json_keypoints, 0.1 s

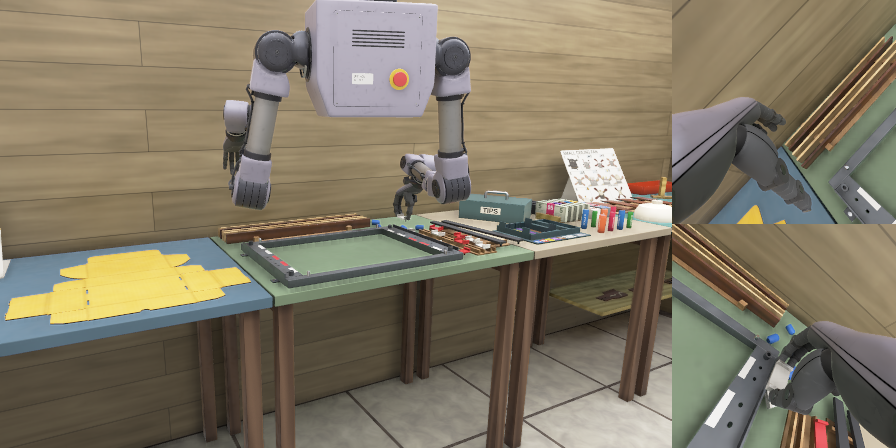R 488 -286 84, 3 1 -100, 96 26 4, 40, tips 14 20 124, 23 74 125, 5 75 125, -12 42 56, -28 39 51. L 430 300 256, 0 0 -100, -100 0 0, 96, tips 15 12 123, 26 -105 124, 5 -106 125, -16 -106 122, -40 -102 103. Base. Camera -1239 349 462, 95 -21 -22, -21 -98 0
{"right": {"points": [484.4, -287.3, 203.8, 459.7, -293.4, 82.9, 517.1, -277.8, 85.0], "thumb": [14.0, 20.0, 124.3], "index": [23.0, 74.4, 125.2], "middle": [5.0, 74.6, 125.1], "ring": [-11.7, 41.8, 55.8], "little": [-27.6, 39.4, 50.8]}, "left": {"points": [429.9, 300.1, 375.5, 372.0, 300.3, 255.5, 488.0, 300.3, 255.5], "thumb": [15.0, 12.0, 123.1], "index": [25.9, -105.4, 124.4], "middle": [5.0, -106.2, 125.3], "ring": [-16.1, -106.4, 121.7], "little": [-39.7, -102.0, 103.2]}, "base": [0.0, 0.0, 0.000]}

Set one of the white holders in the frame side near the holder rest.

{"right": {"points": [491.9, -264.3, 186.0, 474.2, -268.6, 65.3, 517.4, -256.8, 66.9], "thumb": [19.9, 63.9, 106.3], "index": [21.0, 50.9, 118.4], "middle": [5.0, 52.0, 117.0], "ring": [-11.5, 41.5, 56.5], "little": [-27.2, 39.1, 51.6]}, "left": {"points": [429.9, 300.2, 375.5, 371.9, 300.2, 255.5, 487.9, 300.2, 255.5], "thumb": [15.0, 11.9, 123.1]}, "base": [-0.1, 0.2, 0.000]}
